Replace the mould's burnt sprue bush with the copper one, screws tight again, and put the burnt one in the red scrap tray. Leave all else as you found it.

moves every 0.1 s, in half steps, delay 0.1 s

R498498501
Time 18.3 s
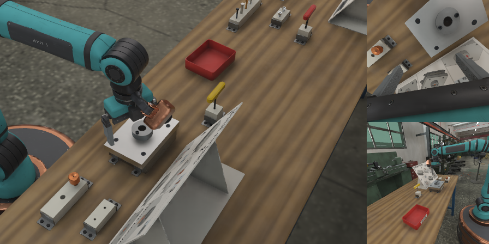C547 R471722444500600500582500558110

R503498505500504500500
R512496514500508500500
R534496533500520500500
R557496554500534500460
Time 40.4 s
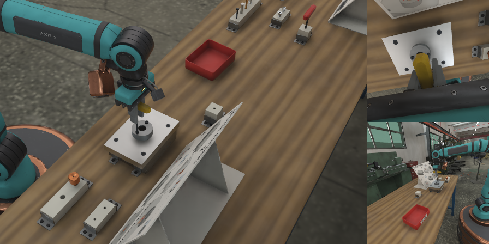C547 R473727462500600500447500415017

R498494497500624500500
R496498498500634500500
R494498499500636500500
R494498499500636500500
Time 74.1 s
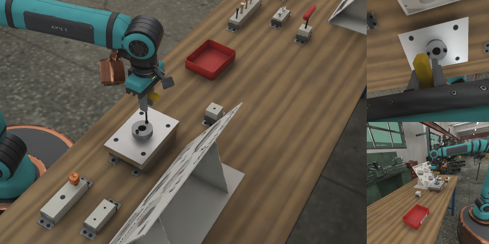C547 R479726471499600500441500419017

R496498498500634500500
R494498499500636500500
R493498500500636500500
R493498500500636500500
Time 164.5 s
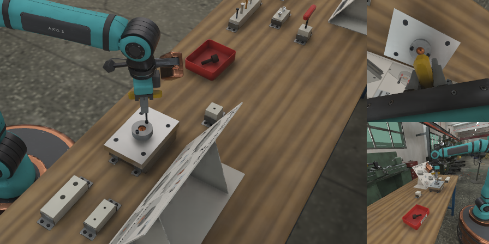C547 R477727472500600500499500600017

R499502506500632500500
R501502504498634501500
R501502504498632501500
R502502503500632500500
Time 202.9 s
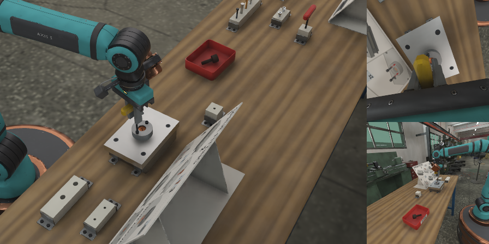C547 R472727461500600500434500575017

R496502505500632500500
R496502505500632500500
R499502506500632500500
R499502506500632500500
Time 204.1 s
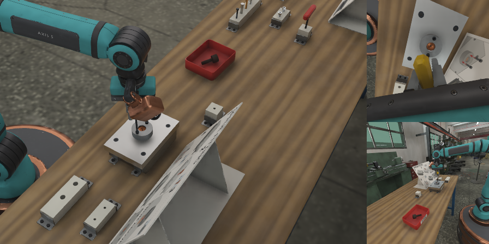C547 R472728463501600500600499501017

R502502499500638500500
R501502497500640500500
R501502497500640500500
R499502496501632502500
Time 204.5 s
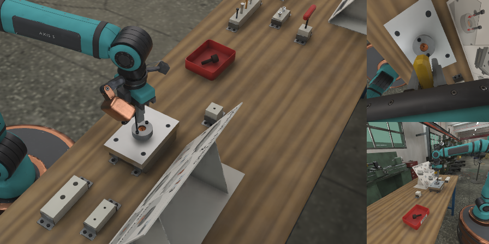C547 R473728462500600500560499420017

R498502497501614502500
R498502497500586500500
R497502499500550500500
hold
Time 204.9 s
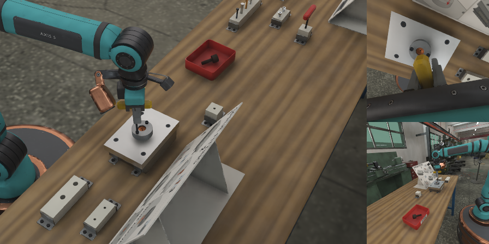C547 R473728462500600500500500400017

hold
hold
R497492499500498500500
R497484499500486500500
R497482502500448500500
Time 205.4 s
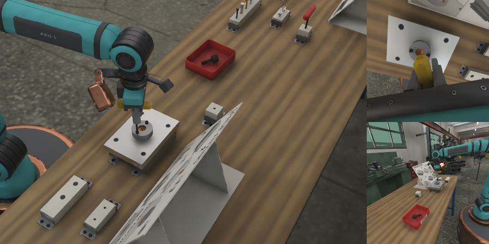C547 R473728462500600500496500400017

R496486505499406498500
R496494505499376498500
R496496505499366498500
R495498503500364500500
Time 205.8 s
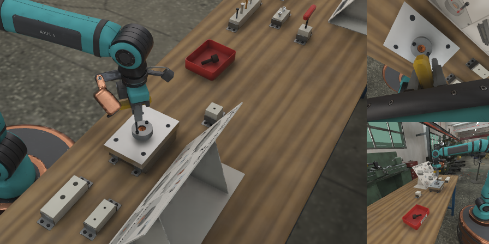C547 R473726462500600500541500409017

R495496503500364500500
R494498502500364500500
R494498502499364498500
R491498501499364498500
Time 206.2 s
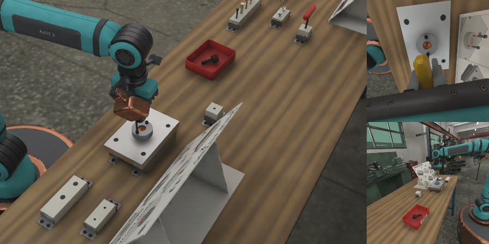C547 R473726463500600500595500468017

R491496501500364500500
R493496500500364500500
R494498499502364499500
R493498497502364499500
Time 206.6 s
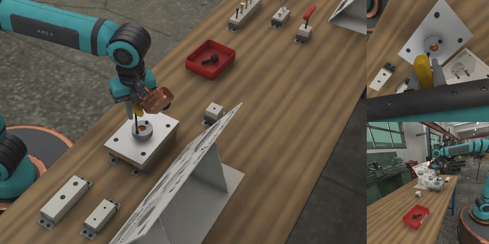C547 R472726463500600499588500548017

R493498497502364499500
R495498496500364500500
R498498497500364500500
R498498497500364500500
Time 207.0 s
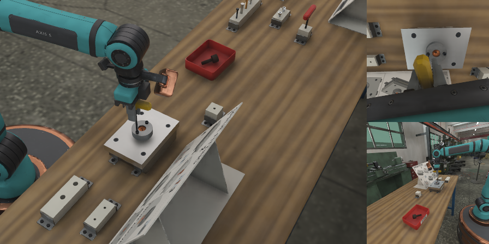C547 R471726462500600500524500597017

R498498497500364500500
R498498497500364500500
R501498497500370500500
R501498497500404500500
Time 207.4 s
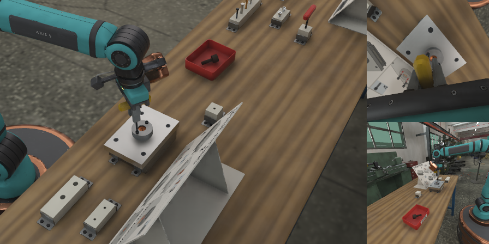C547 R471726461500600500445500583017

R499502498500442500500
R497506499
R497512502500496500500
R497510502500522500500
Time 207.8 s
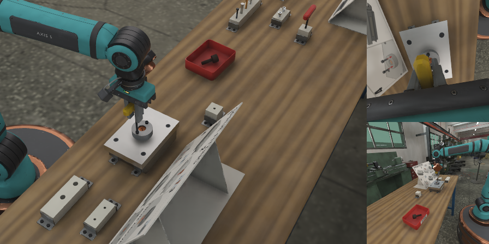C547 R472727461500600500414500551017

R497506502500548500500
R495502503501582502500
R495502503501608502500
R496502505500626500500
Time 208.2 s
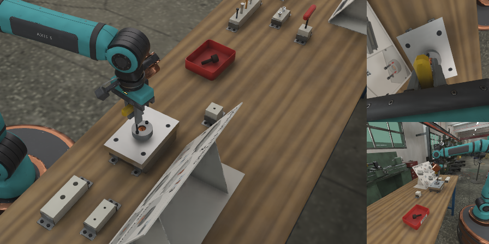C547 R472728461500600500428500570017

R496502505500632500500
R497502507500634500500
R499502506500632500500
R499502506500632500500
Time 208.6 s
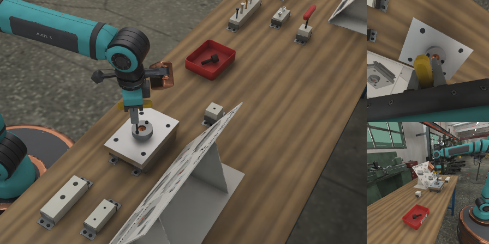C547 R471728462500600501497499600017

R501502504500632500500
R501502504500634500500
R502502503500634500500
R501502502500634500500
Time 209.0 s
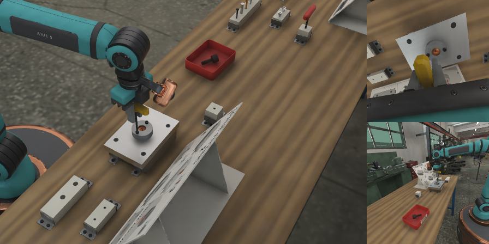C547 R472728462500600500569499572017

R501502502500632500500
R503502501500634500500
R503502501499636503500
R502502499501638502500
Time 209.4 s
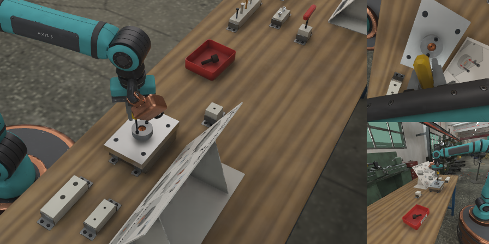C547 R472728463501600500600499501017

R501502497500638500500
R501502497500640500500
R499502496500640500500
R499502496501632502500
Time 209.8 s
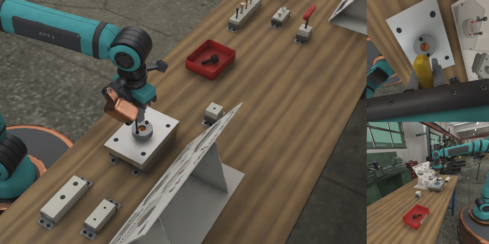C547 R473728462501600500575500434017

R498502497501614502500
R498502497500586500500
R497502499500550500500
hold
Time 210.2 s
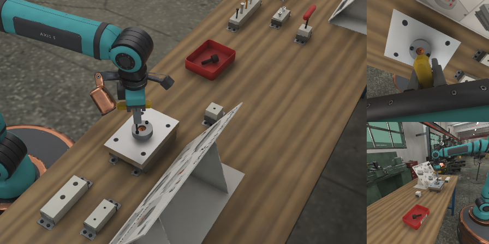C547 R473728462500600500504500400017

hold
hold
R497492499500498500500
R498484501500486500500
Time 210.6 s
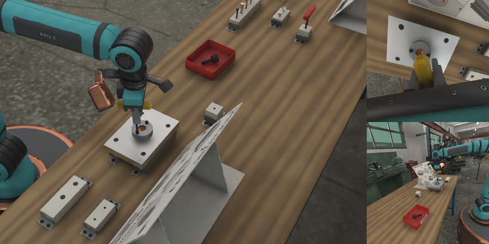C547 R473728462500600500495500400017

R497482502500448500500
R496486505500406500500
R496494505500376500500
R496496505499366498500
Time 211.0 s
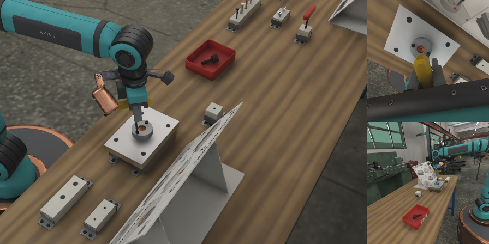C547 R473726462500600500531501405017

R495498503499364498500
R495496503499364498500
R494498502499364498500
R494498502499364498500
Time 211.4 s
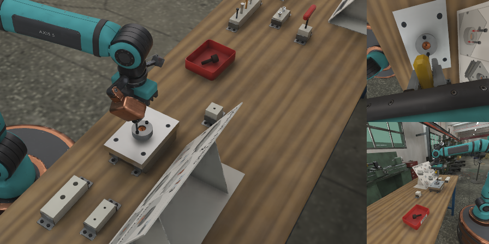C547 R473726463500600500586500449017

R491498501500364500500
R491496501500364500500
R493498500500364500500
R494498499502364499500
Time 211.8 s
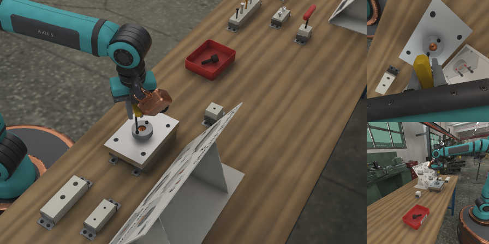C547 R472726463500600500592500539017

R493498497502364499500
R495498496500364500500
R495498496500364500500
R498498497500364500500
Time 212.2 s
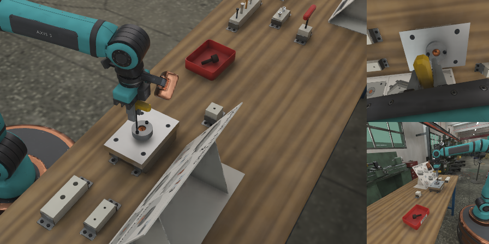C547 R471726462500600500543500590017

R498498497502364499500
R498498497502364499500
R498498497500364500500
R498498497500370500500
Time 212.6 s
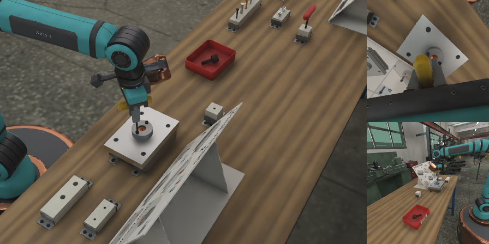C547 R471726461500600501453500589017

R499498498500404500500
R499500498500442500500
R498506501
R498512501498496501500
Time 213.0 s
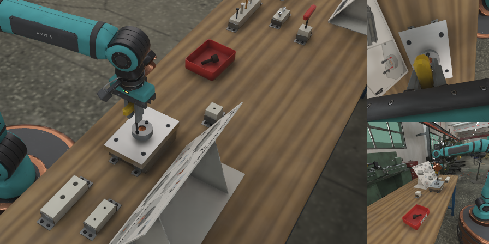C547 R472727461500600501414500552017

R497510502500522500500
R497504502500548500500
R495502503500582500500
R495502503501608502500
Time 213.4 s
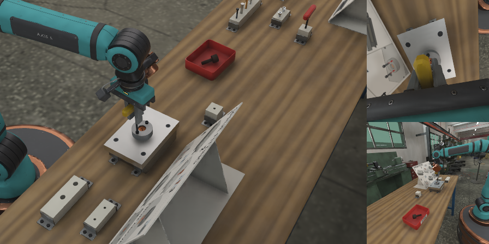C547 R472728461500600500423500564017

R496502505500626500500
R496502505500632500500
R496502505500634500500
R499502506500632500500
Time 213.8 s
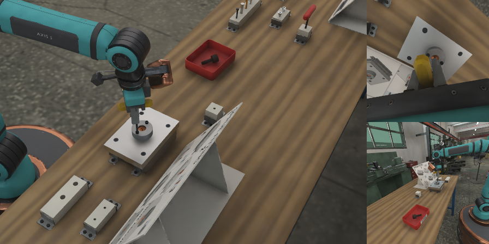C547 R471728462500600500487500599017

R499502506500632500500
R501502504498632501500
R501502504500634500500
R501502502500634500500
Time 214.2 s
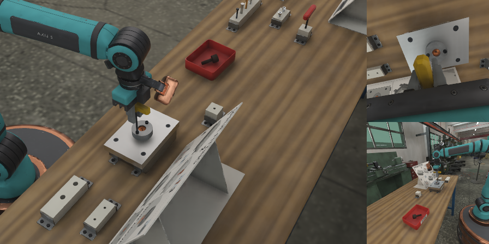C547 R472728462500600500561500579017

R501502502500634500500
R501502502500632500500
R503502501498634501500
R502502499498636501500
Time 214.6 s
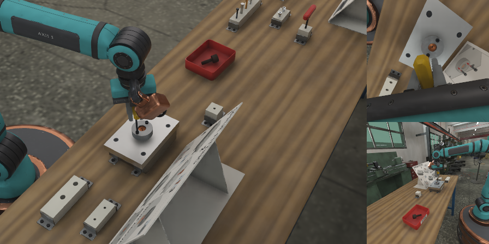C547 R472728463500600500599499511017

R502502499500638500500
R501502497500640500500
R501502497500640500500
R499502496501640502500
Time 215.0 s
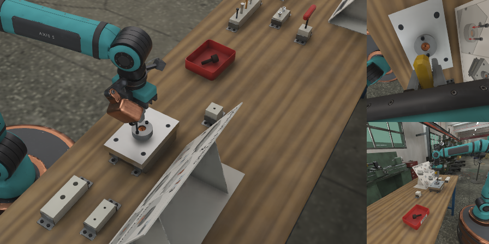C547 R473728462501600500575499434017

R499502496501632502500
R498502497500614500500
R496502498498586501500
R497502499500550500500
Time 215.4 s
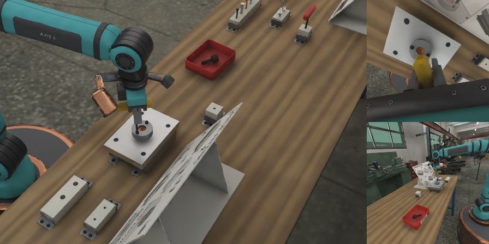C547 R473728462500600500510500400017

hold
hold
hold
R497492499500498500500
R497484502500486500500
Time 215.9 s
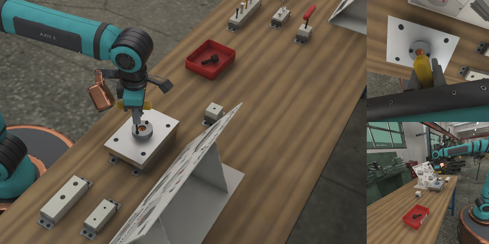C547 R473728462500600500495500400017

R497482502500448500500
R496486505500406500500
R498494504500376500500
R498496504499366498500
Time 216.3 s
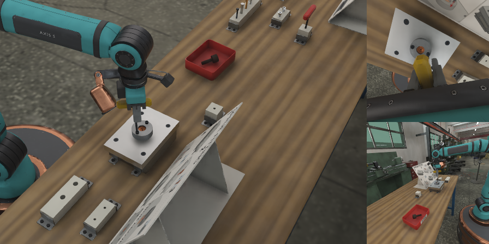C547 R473726462500600500521500402017

R495498503499364498500
R493496504499364498500
R492496503499364498500
R494498502500364500500
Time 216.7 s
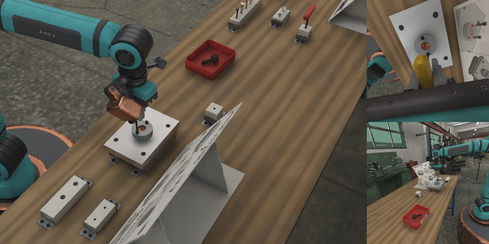C547 R473726462500600500580500440017

R493498500500364500500
R493498500500364500500
R493498500502364499500
R493498500502364499500
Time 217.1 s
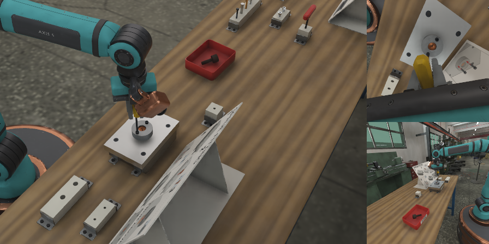C547 R472726463500600500596500529017

R493498497502364499500
R495498496499364498500
R495498496500364500500
R496498498500364500500
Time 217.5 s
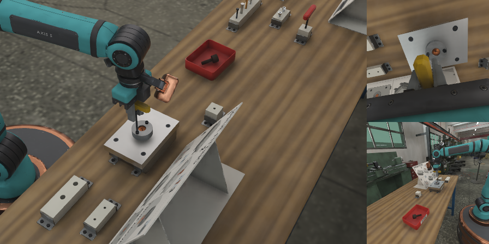C547 R472726462500600500552500585017

R498498497500364500500
R498496497502362499500
R498496497500362500500
R499498496500370500500
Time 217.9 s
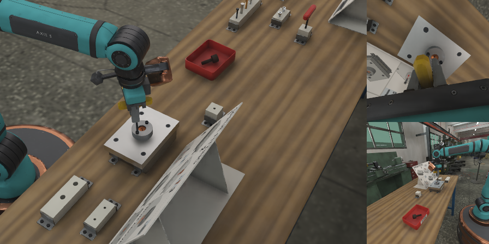C547 R471726462500600500473500596017

R499500498500404500500
R499502498501444502500
R498506501501476502500
R498510501500496500500
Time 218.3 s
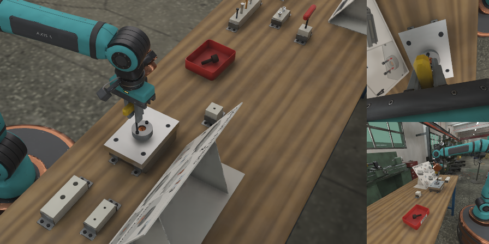C547 R472727461500600501415500553017

R497510502500520500500
R497506502500544500500
R495502503500578500500
R495502503500604500500
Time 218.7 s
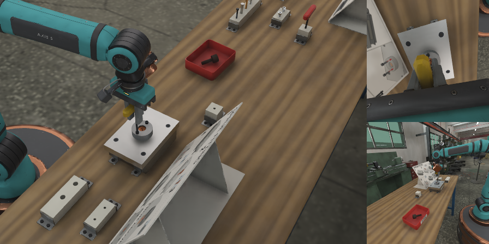C547 R472728461500600500419500559017

R496502505500622500500
R496502505500626500500
R498502504500628500500
R499502506500628500500
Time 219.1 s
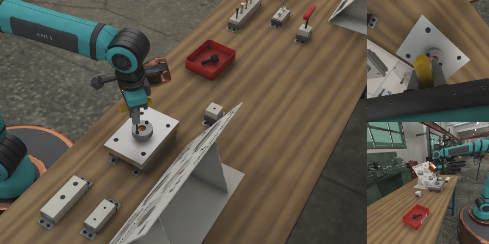C547 R471728462500600500473500596017

R499502506500628500500
R501502504498628501500
R501502504500628500500
R501502504500628500500
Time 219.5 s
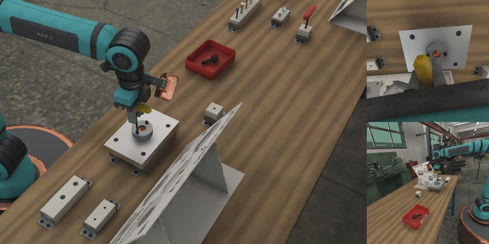C547 R471728462500600500548500588017

R501502502500628500500
R501502502500628500500
R503502501500628500500
R503502501498626501500
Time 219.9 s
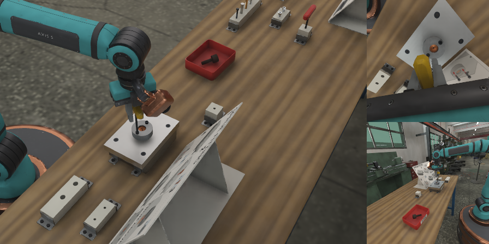C547 R472728463500600500595499530017

R502502499498616501500
R502502499500604500500
R499502498500584500500
R499502498500566500500
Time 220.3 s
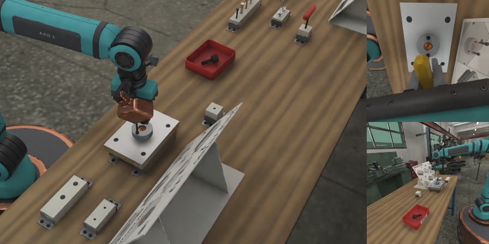C547 R473728463500600500593500462017

R499502498500542500500
hold
hold
hold
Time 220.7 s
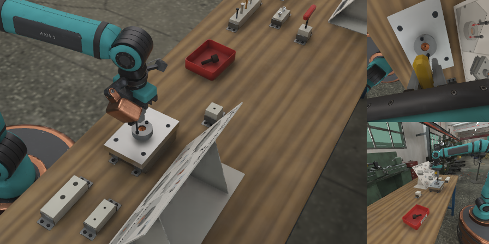C547 R473728463500600500579500438017

R497496499500498500500
R497488499500492500500
R500468500500488500500
R505442504500486500500
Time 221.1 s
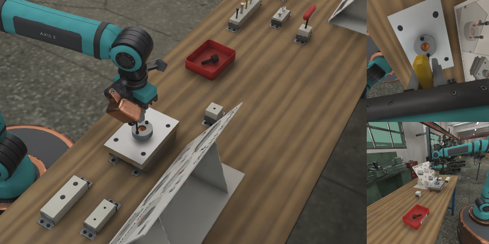C547 R473728462500600500580500440017

R520408516
R539390527499494498500
R567400540
R586408551
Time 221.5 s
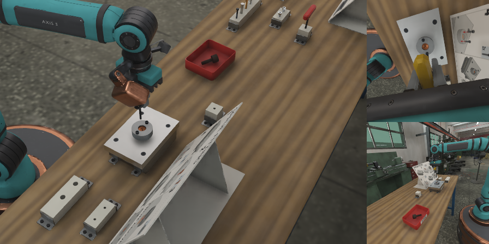C547 R477714465500600499584500445017

R604432564502498499500
R616460572
R625492578502498499500
R628512579
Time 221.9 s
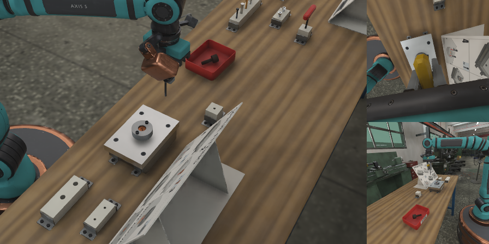C547 R496703476500600499584500446017

R621538576502498499500
R611560568
R597588561
R584604552
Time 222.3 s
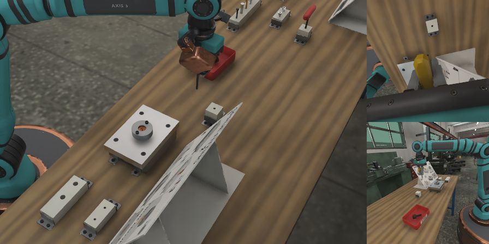C547 R517710489500600500585500447017

R563606542
R547594531
R524566518
R510542508500498500500
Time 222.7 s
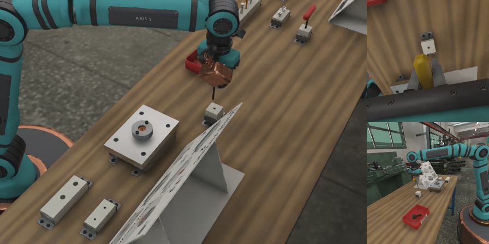C547 R528728496500600500585500447017

hold
R498506501
hold
hold
